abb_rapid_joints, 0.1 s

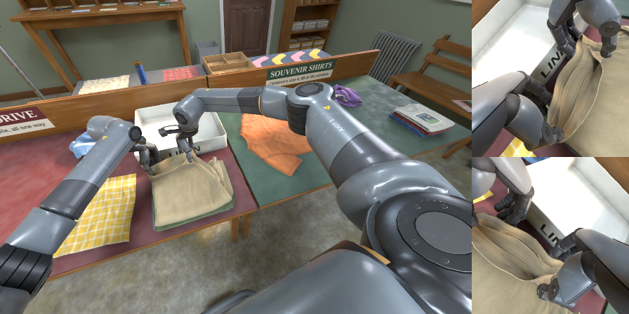R joints 78 40 -85 61 -92 57 -148, 640 -69 90, -34 3 -94, 93 12 -34, 30, tips 17 23 123, 26 70 125, 6 70 124, -15 69 121. L joints 52 24 -41 71 54 -79 14, 648 63 82, -36 4 -93, -81 49 33, 30, tips 17 -23 123, 26 -70 125, 6 -70 124, -15 -69 121. Torso joints 675. Base. Head -25 48. Camera 122 -33 628, 61 -28 -74, -42 -91 0
T_ROB_R: MoveAbsJ [77.7,40.4,-85.4,61.0,-91.8,57.1,-147.8], vmax, fine, tool0;
T_ROB_R: g_MoveTo 30.0;
T_ROB_R: Set_thumb [17.0,23.3,123.3];
T_ROB_R: Set_index [25.6,70.0,124.6];
T_ROB_R: Set_middle [5.6,69.5,124.2];
T_ROB_R: Set_ring [-14.6,69.3,121.1];
T_ROB_L: MoveAbsJ [51.5,23.5,-40.9,71.2,54.2,-78.5,13.6], vmax, fine, tool0;
T_ROB_L: g_MoveTo 30.0;
T_ROB_L: Set_thumb [17.2,-23.4,123.3];
T_ROB_L: Set_index [25.6,-69.9,124.7];
T_ROB_L: Set_middle [5.6,-69.9,124.3];
T_ROB_L: Set_ring [-14.6,-69.2,120.8];
Set_torso [674.6];
Set_base [0.0,0.0,0.0];
Set_head [-25.0,48.0];

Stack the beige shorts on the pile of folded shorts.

T_ROB_R: MoveAbsJ [77.6,40.8,-85.5,61.7,-92.2,56.3,-147.3], vmax, fine, tool0;
T_ROB_R: g_MoveTo 29.3;
T_ROB_R: Set_thumb [17.1,23.6,123.3];
T_ROB_R: Set_index [25.7,70.5,124.4];
T_ROB_R: Set_middle [5.6,69.6,124.7];
T_ROB_R: Set_ring [-14.2,69.1,121.1];
T_ROB_L: MoveAbsJ [50.9,23.9,-40.8,72.1,54.0,-77.7,13.2], vmax, fine, tool0;
T_ROB_L: g_MoveTo 29.1;
T_ROB_L: Set_thumb [17.2,-24.4,123.3];
T_ROB_L: Set_index [26.0,-69.9,124.4];
T_ROB_L: Set_middle [5.6,-70.6,124.0];
T_ROB_L: Set_ring [-15.0,-69.5,120.8];
Set_head [-24.9,48.0];
